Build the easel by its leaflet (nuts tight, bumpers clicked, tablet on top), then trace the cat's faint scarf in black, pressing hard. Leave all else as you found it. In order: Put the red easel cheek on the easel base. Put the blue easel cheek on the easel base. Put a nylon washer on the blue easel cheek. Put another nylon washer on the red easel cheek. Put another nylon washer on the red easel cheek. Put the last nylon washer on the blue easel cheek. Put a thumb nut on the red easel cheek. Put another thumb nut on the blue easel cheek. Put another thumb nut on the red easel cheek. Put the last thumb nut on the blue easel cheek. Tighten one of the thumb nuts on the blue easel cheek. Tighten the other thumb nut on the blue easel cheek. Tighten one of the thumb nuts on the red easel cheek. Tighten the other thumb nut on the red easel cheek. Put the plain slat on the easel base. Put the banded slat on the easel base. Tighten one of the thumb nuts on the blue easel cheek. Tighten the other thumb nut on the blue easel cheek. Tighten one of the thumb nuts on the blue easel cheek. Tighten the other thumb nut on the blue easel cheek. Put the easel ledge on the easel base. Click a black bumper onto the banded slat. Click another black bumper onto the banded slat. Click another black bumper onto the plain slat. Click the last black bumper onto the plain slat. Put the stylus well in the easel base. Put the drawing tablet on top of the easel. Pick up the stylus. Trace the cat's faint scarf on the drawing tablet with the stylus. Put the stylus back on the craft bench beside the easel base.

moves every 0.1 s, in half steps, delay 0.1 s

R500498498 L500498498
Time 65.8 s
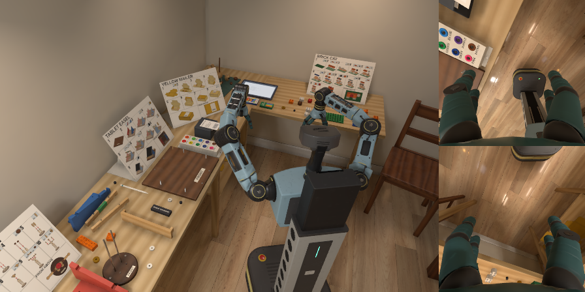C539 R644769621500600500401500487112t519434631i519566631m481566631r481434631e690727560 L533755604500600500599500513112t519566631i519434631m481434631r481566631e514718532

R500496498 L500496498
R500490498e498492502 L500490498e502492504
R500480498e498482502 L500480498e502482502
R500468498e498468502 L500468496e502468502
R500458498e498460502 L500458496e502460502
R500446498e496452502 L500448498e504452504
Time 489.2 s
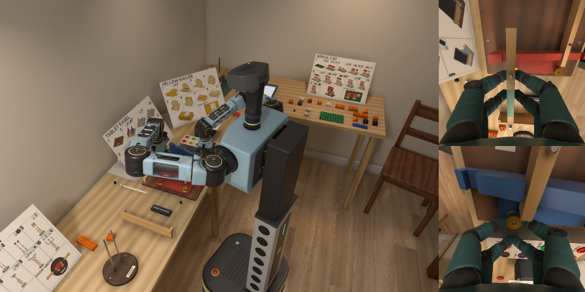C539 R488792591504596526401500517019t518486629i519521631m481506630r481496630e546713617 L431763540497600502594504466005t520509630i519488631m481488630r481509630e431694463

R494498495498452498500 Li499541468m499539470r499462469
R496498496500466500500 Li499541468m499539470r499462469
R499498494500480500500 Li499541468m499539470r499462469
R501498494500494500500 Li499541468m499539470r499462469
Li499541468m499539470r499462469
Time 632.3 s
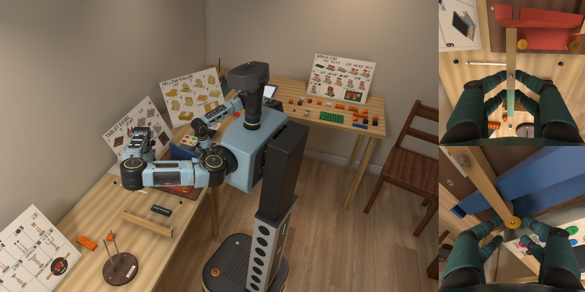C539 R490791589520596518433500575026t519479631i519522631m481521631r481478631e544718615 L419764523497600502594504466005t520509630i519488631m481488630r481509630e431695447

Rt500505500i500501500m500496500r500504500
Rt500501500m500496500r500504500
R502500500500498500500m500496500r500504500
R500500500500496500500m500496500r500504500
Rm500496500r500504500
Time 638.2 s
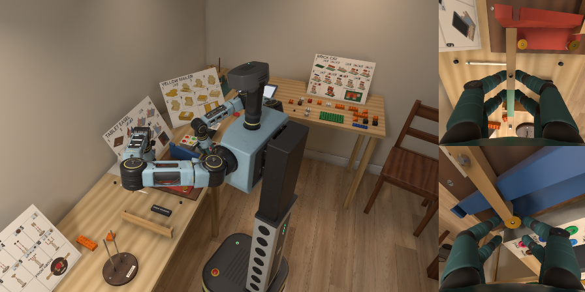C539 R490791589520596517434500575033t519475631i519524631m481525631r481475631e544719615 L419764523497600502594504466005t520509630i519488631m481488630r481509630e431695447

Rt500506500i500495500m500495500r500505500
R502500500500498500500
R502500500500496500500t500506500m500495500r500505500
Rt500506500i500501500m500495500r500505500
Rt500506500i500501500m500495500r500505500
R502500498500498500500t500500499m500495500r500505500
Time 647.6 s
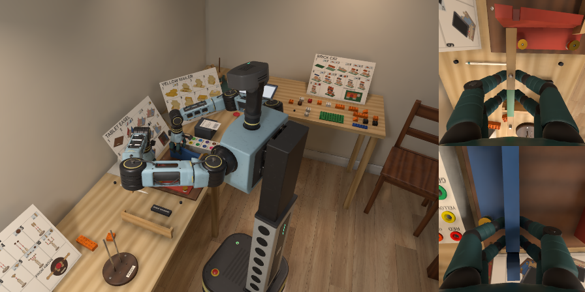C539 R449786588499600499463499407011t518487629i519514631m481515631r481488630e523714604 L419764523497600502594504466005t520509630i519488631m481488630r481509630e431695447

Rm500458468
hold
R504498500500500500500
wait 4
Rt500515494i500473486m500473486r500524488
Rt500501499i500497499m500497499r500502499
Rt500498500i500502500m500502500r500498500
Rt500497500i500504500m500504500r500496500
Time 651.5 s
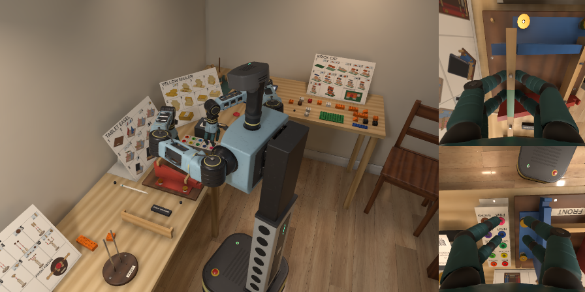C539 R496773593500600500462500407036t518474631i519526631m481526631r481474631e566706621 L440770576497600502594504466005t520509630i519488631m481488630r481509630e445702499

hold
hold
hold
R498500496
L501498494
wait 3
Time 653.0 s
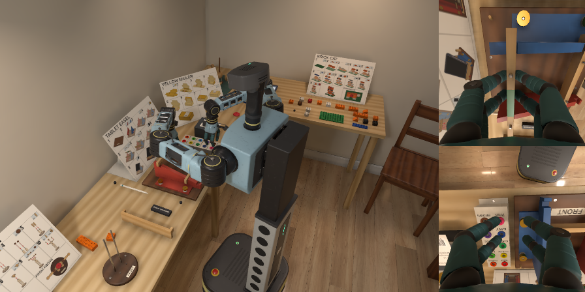C539 R496773593500600500462501407036t518474631i519526631m481526631r481474631e565707621 L440772575497600500594503465005t520509630i519488631m481488630r481509630e446703500

L500512496
L500514496
L500514496
L498512496
L498508498
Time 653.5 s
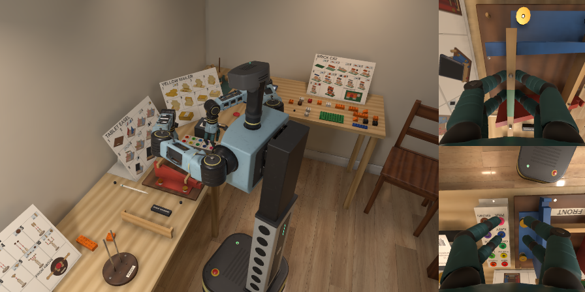C539 R496773593500600500462500407036t518474631i519526631m481526631r481474631e565706621 L440775575497600499594502465005t520509630i519488631m481488630r481509630e447704501

L500504498
L500502500
L500502502
L500502502
L500502500
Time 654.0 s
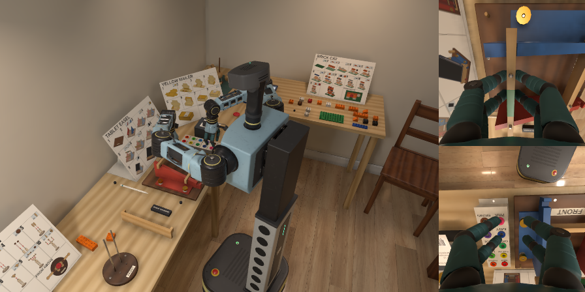C539 R496773593500600501462501407036t518474631i519526631m481526631r481474631e565706621 L440776576497600499594502465005t520509630i519488631m481488630r481509630e447705501

L500504498
L498508496
L498512496
L498510496
L498508498
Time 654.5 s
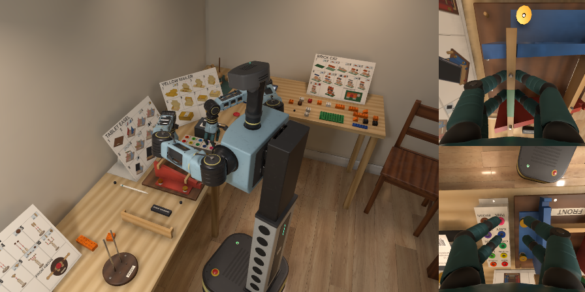C539 R496773593500600500462500407036t518474631i519526631m481526631r481474631e565706621 L440778576497600499594503465005t520509630i519488631m481488630r481509630e448706501

hold
hold
L498500496
hold
hold
hold
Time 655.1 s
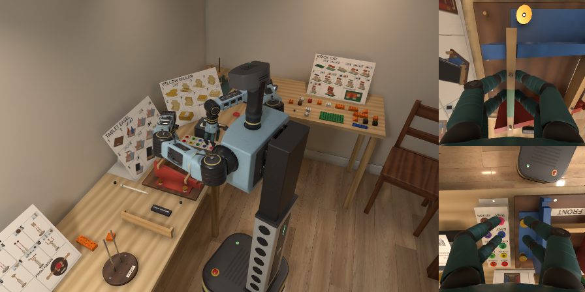C539 R496773593500600500462500407036t518474631i519526631m481526631r481474631e565706621 L440778576497600499593503465005t520509630i519488631m481488630r481509630e448706502

Lt499473484m500539470
hold
L500500498
L500498502504500498500
L501498506506500499500
L503498508508500497500
L505498513
L506500517
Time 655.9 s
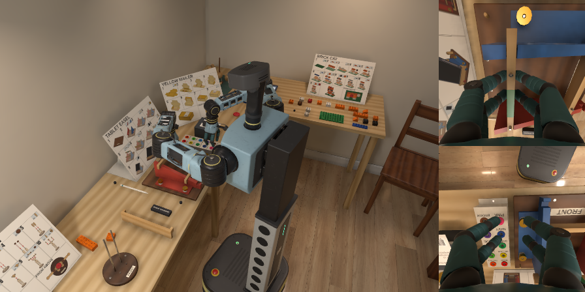C539 R495773592500600501462501407036t518474631i519526631m481526631r481474631e565706621 L440778576498600501594502465005t519510630i519488631m481488630r481509630e448706501

L508500519
Lt500472482i500541468m500539471r500462469
hold
hold
hold
hold
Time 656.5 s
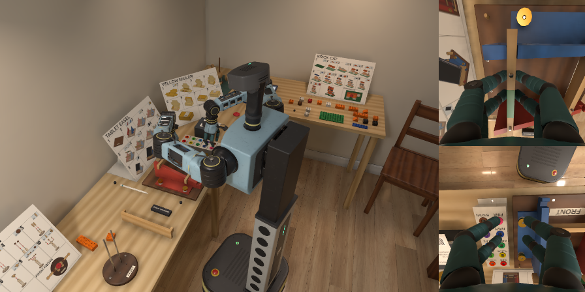C539 R495773592500600501462501407036t518474631i519526631m481526631r481474631e565706621 L440778576498600500594502465005t519510630i519489631m481488630r481509630e449706502

L508500521
L510500523
L510500525
L511502527
hold
hold
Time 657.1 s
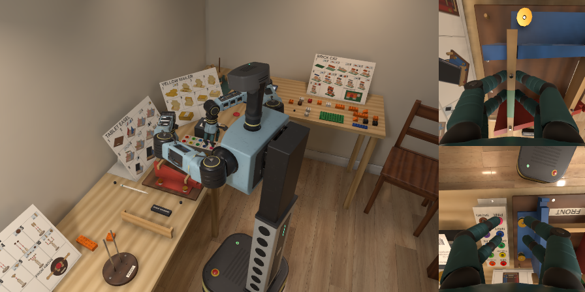C539 R495773591500600501462501407036t518474631i519526631m481526631r481474631e565706621 L440778576498600500594502465005t518510630i519489631m481488630r481509630e449707503

hold
L506502519
L503504512
L497504506
L494506499
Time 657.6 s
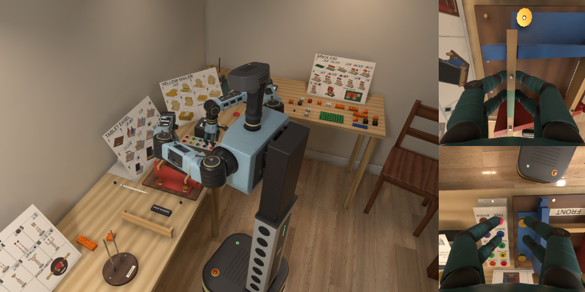C539 R496773592500600501462501407036t518474631i519526631m481526631r481474631e565706621 L440779576498600501594502465005t518510630i519489631m481488630r481509630e448707502

L494506501
L494508501502500500500
hold
L496508504
hold
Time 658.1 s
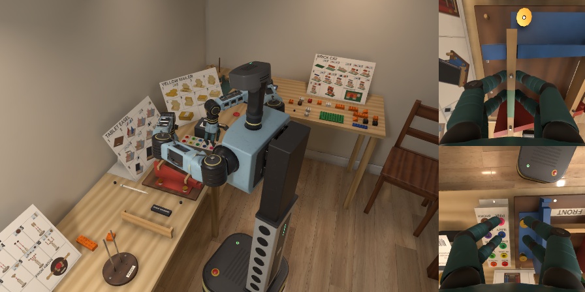C539 R496773593500600501462501407036t518474631i519526631m481526631r481474631e565706622 L440779576498600502594502465005t519510630i519489631m481488630r481509630e447707501

hold
hold
L496508500502500500500
L498508496504500498500
L501510494506500499500
L503510494506500499500
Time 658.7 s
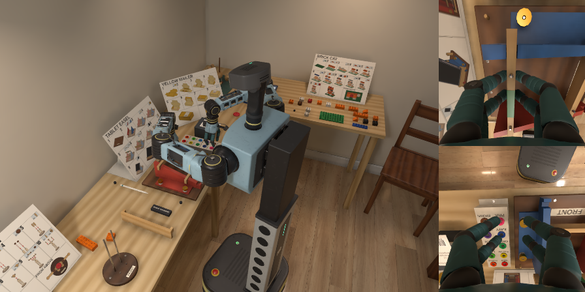C539 R496773593500600501462500407036t518474631i519526631m481526631r481474631e565706621 L440779576498600503594503465005t519509630i519489631m481488630r481509630e447707500

hold
hold
L501510494502500498500
hold
hold
hold
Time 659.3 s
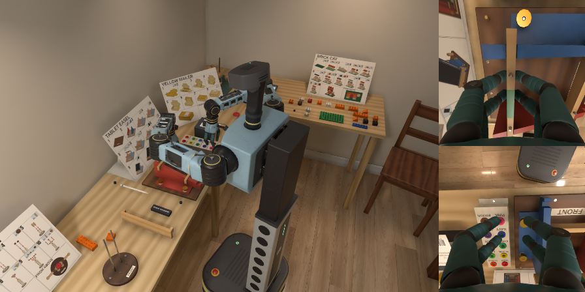C539 R496773593500600500462500407036t518474631i519526631m481526631r481474631e565706621 L441779576498600505594503465005t519509630i519488631m481488630r481509630e445707498

L502508496500500498500t500485492i500524487m500522488r500478488
L502504498498500500500t499500500i500501500m500501500r500501500
Lt500502500i500498500m500498500r500502500
Lt500504500i500496500m500496500r500504500
L502504498t500509500i500492499m500492500r500508500
Lt500510500i500492499m500491500r500510500
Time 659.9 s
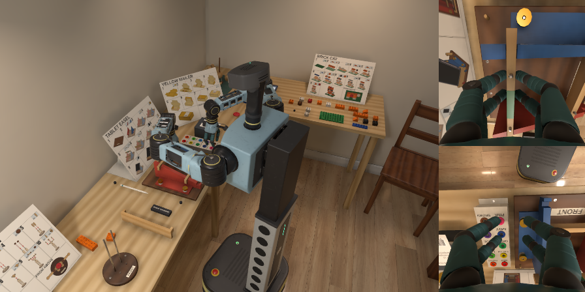C539 R496773593500600500462501407036t518474631i519526631m481526631r481474631e565706621 L440779576498600504594503465011t519512630i519485631m481485630r481512630e446707499

Lt500507501i500495500m500496501r500507501
Lt500502501
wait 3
Li500501500
hold
hold
R473502505500524500500t500498500i500502500m500502500r500498500 L500472496
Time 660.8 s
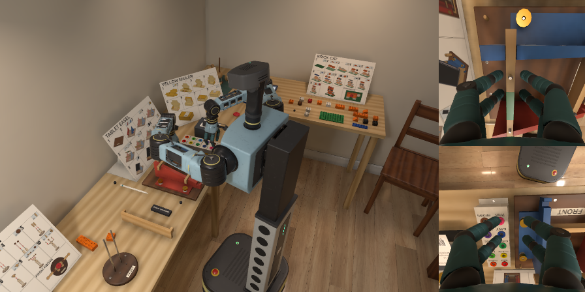C539 R496773593500600500462500407036t518474631i519526631m481526631r481474631e565706621 L441780576498600504594503465025t519521631i519479631m481479631r481521631e446707499

R449506511500546500500 L499442492
R428508517500570500500 L495414473e475452471
R426508517500578500500 L487406450e463446450
R428506517502584502500e458506494 L478420415e450450419
R432506515502584502500 L473444389e446464392
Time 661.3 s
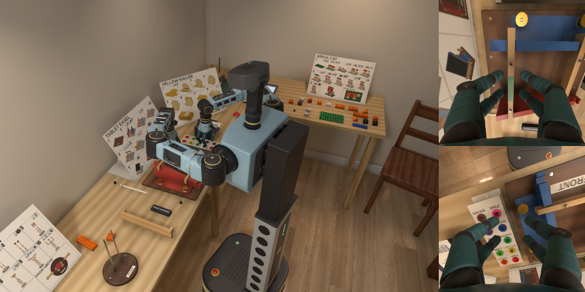C539 R484775596501600500430501429040t518472631i519528631m481528631r481473631e554708620 L439766571498600505594504465025t519521631i519479631m481479631r481521631e439698491

R436506514502584502500 L469472368e450476379
R436508514502584500500 L469490366
R436508514502586502500 L470498376
R434510516502586502500 L476500393
R430512519502586502500 L485500428
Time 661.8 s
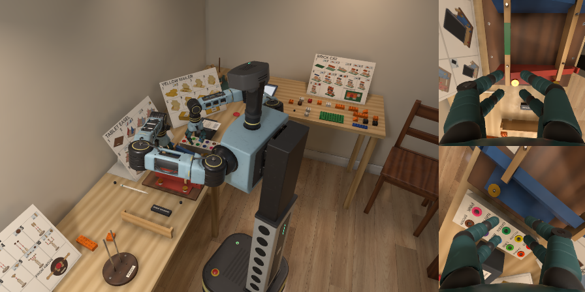C539 R470776599501600500401501483040t518472631i519528631m481528631r481472631e543711616 L433761546498600505594504465025t519521631i519479631m481479631r481521631e431695465

R430520519502582502500
R436534518502568502500
R450546515502548502500e451518467
R469538509502528502500
hold
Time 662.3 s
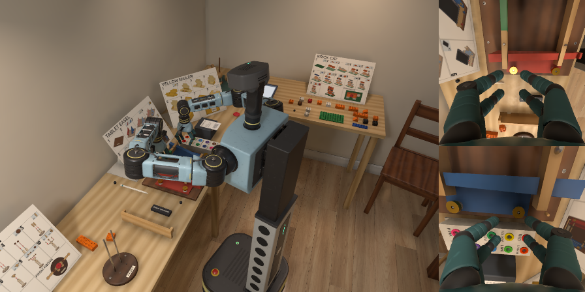C539 R457783603501600499405501532040t518472631i519528631m481528631r481472631e531714610 L431761540498600504594503465025t519521631i519479631m481479631r481521631e431695461

hold
hold
hold
hold
hold
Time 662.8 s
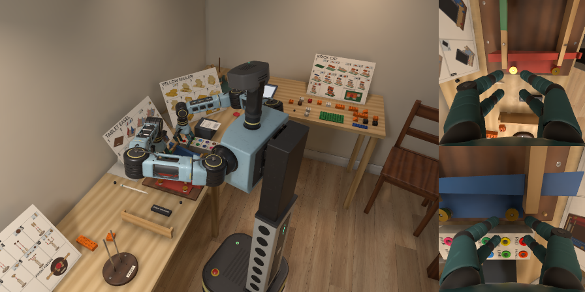C539 R456784604500600500406500535040t518472631i519528631m481528631r481472631e531714609 L431761540499600504594503465025t519521631i519479631m481479631r481521631e431695461

hold
R502498500
L502500500
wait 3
Rm500509500r500490500
Rm500518501r500482501
Rm500518500r500483500
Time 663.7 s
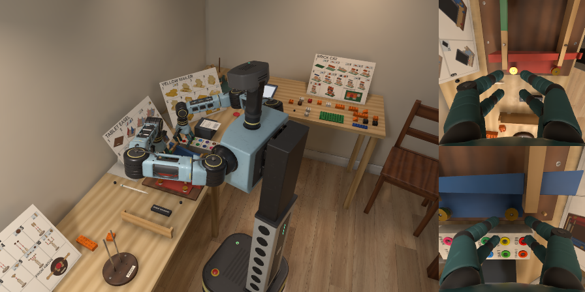C539 R456784604500600500406500535040t518472631i519528631m481535632r481465631e531714609 L431761540499600504594503465025t519521631i519479631m481479631r481521631e431695462

Rm500518499r500482499
Rm500518497r500482497
Rm500518496r500482496
Rm500518495r500483495
Rm500515495r500487496
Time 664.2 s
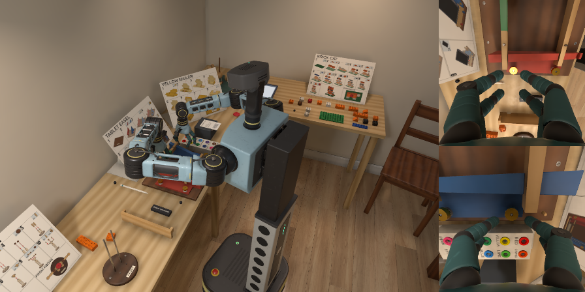C539 R456784604500600500406500535040t518472631i519528631m481562628r481439628e531714609 L431761540499600504594503465025t519521631i519479631m481479631r481521631e431695462

Rm500511497r500490498
Rm500508498r500493499
Rm500507498r500494499
Rm500507498r500493498
Rm500507497r500493497
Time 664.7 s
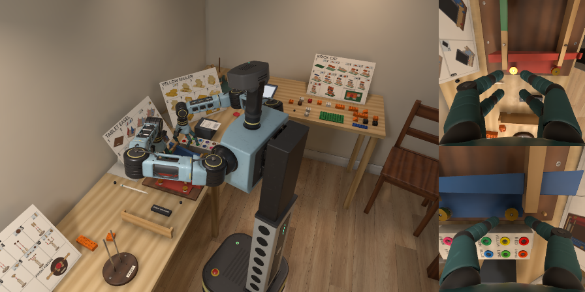C539 R456784604500600500406500535040t518472631i519528631m481576624r481426625e531714609 L431761540499600504594503465025t519521631i519479631m481479631r481521631e431695462

Rm500507497r500493497
R500508500m500507496r500493497
R498524502m500506497
R496538504m500506496r500494497
R496542502m500506497r500494497
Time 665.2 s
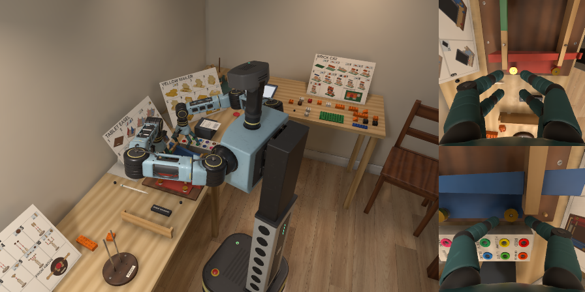C539 R455788604501600500406501535040t518472631i519528631m481586620r481417621e530716608 L431761540498600504594503465025t519521631i519479631m481479631r481521631e431695462

R498534500m500506496r500494496
R502520498m500504497r500494496
Rm500502498r500495496 L502498498
hold
hold
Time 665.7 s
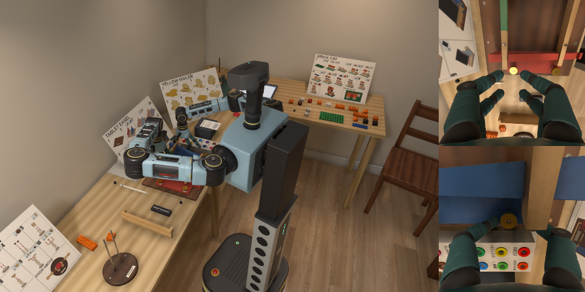C539 R455792604500600500406500535040t518472631i519528631m481592615r481408615e529718607 L431761540499600504594503465025t519521631i519479631m481479631r481521631e431695462

Rm500500499
R498500498
R492500497
R488500495
R488500495
R488500495
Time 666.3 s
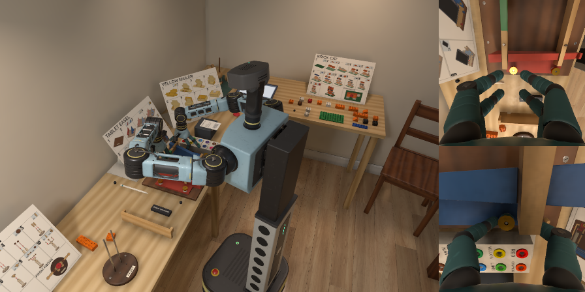C539 R453793604501600500406501535041t518471631i519528631m481592615r481408615e528718606 L431761540498600504594503465025t519521631i519479631m481479631r481521631e431695462

R487500493
R487500493
R485500492
R484500494
R484500496
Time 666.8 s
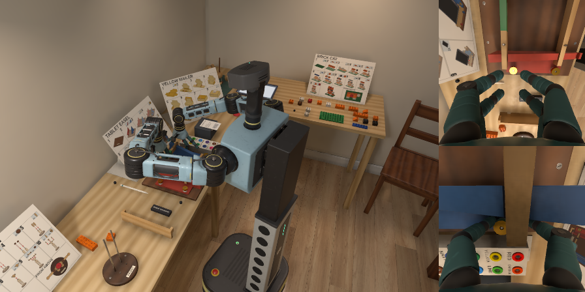C539 R450793602501600500406501535045t518467632i519528631m481592615r481408615e524719603 L431761540498600504594503465025t519521631i519479631m481479631r481521631e431695462

R486498501
R486498503
R485498507
R485498509
R487498511
